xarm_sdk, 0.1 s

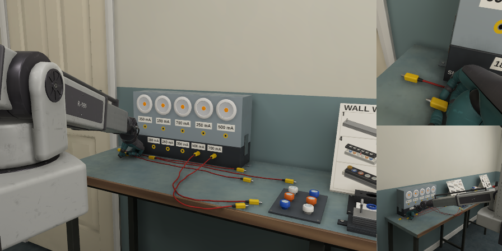R 738 429 817, -1 50 -87, 100 2 -1, 6, tips 18 30 104, 18 65 105, 6 36 87, -9 31 78, -18 32 70. Base. Camera -220 -567 1205, 81 56 -18, 57 -82 1
arm.set_servo_cartesian([737.7, 429.1, 817.4, -179.6, -30.0, 90.9])
arm.set_gripper_position(55)
arm.move_thumb(17.6, 29.8, 103.6)
arm.move_index(18.2, 65.5, 104.7)
arm.move_middle(6.2, 36.2, 86.9)
arm.move_ring(-8.9, 31.3, 78.4)
arm.move_little(-18.2, 32.5, 70.3)
base.move(0.0, 0.0, 0.0)

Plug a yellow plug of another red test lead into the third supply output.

arm.set_servo_cartesian([737.9, 429.2, 817.0, -179.6, -29.9, 90.8])
arm.set_gripper_position(60)
arm.move_thumb(17.4, 30.1, 103.3)
arm.move_index(18.1, 65.7, 104.8)
arm.move_middle(6.1, 36.3, 87.6)
arm.move_ring(-9.4, 31.1, 78.1)
arm.move_little(-18.2, 33.0, 70.2)
